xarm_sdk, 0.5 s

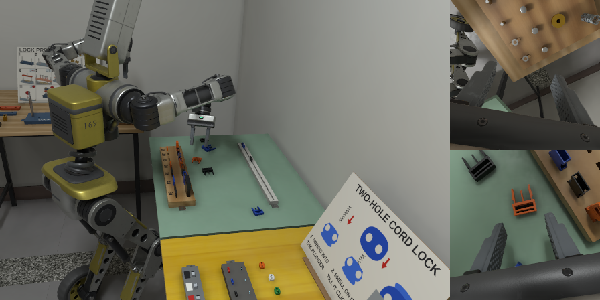R 403 -113 64, -41 -29 -87, -57 82 -1, 49. L 381 410 223, 0 0 -100, 98 17 0, 70. Base. Camera -660 -1143 790, 69 57 -45, 66 -74 7
right.set_servo_cartesian([403.2, -113.3, 64.4, -179.6, -29.8, -145.7])
right.set_gripper_position(381)
left.set_servo_cartesian([380.7, 409.6, 223.5, -179.9, 0.1, 100.0])
left.set_gripper_position(538)
base.move(0.0, 0.0, 0.0)

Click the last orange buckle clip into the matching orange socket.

right.set_servo_cartesian([388.4, -124.3, 31.7, -179.6, -29.8, -145.2])
